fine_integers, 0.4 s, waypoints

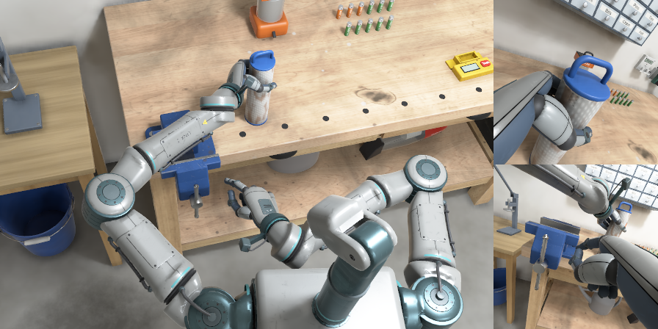R 353 151 972, 29 46 -84, 94 5 35, 0, tips 33 78 94, 29 110 116, 6 29 74, -8 26 69, -19 29 64. L 692 58 1039, 32 -83 -46, -94 -35 -3, 46, tips 16 -15 122, 21 -78 123, 4 -74 123, -13 -78 119, -28 -78 107. Camera -245 218 2124, 53 -8 -85, -5 -100 6
35264,15086,97165,-19240,-22053,-8534,0,3314,7811,9422,2890,11028,11579,575,2892,7413,-810,2602,6872,-1904,2864,6413,69215,5810,103934,18628,-13225,11614,4573,1553,-1513,12193,2112,-7754,12271,394,-7419,12272,-1256,-7796,11932,-2773,-7754,10724

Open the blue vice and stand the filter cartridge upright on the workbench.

35274,15085,97160,-19241,-22054,-8533,0,3306,7799,9453,2882,11023,11583,570,2858,7417,-843,2603,6843,-1823,2878,6418,69230,5821,103917,18629,-13222,11608,7171,1476,149,12107,2115,-9287,12169,393,-9361,12271,-1273,-9327,11926,-2732,-9086,10297
